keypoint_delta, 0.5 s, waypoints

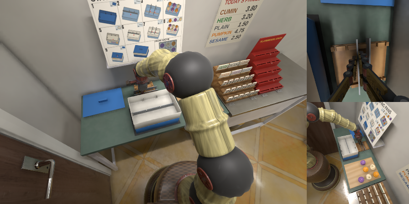R -80 730 591, -7 97 23, -28 -24 93, 3. Base. Camera 768, 0 82 57, 100 0 0

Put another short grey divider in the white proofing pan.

R513360452502499500499502490 B500500500
